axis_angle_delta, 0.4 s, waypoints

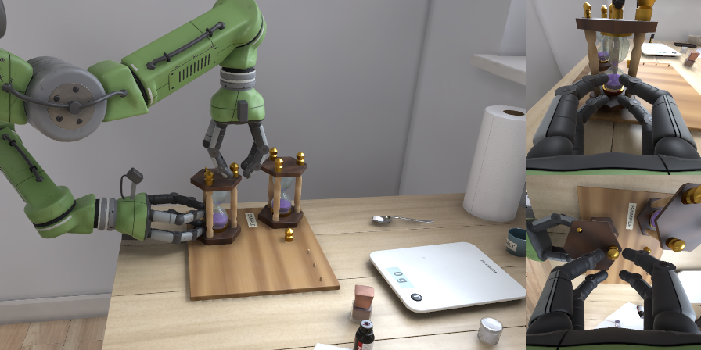R 510 72 158, 0 0 -100, 100 9 0, 25, tips 18 -20 147, 18 20 147, -18 16 146, -18 -17 147. L 437 85 49, 98 11 -16, 11 -99 1, 13, tips 18 15 146, 18 -15 146, -18 -15 147, -18 15 147. Base. Camera 414 -733 506, 16 90 -41, 99 -16 4

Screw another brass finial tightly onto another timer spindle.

right position: 0.5 0.2 -0.1; rotation: 0.00 0.00 1.00 13.9; gripper: 2.4; thumb: 0.0 0.0 0.0; index: 0.0 -0.1 0.0; middle: 0.0 0.3 0.0; ring: 0.0 -0.3 0.0
left position: -0.2 0.3 -1.0; rotation: -0.11 0.98 0.16 1.1; gripper: 1.4; index: 0.0 0.0 0.1; middle: 0.0 -0.3 0.1; ring: 0.0 0.1 0.0
base: 0.0 0.0 0.0
